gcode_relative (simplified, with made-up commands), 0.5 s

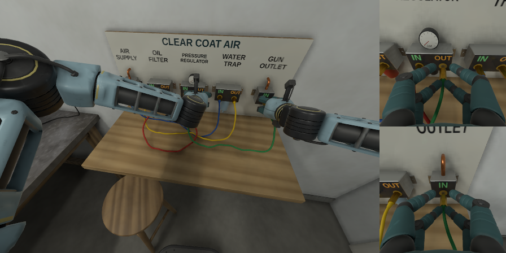R 592 -263 146, 92 -8 -39, -8 -100 0, 23, tips 19 -20 131, 19 19 131, -19 11 131, -19 -7 131. L 617 5 144, 91 -8 -40, -8 -100 0, 23, tips 18 20 131, 19 -19 131, -19 -8 131, -19 10 130. Base. Head 4 45. Camera 133 5 460, 71 5 -71, 7 -100 0

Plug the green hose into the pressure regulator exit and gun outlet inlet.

T1 G91 G1 X0.5 Y0.1 Z-0.3
T2 G91 G1 X12.6 Y-1.3 Z-1.7 A0.0 B0.0 C0.0 S23.1
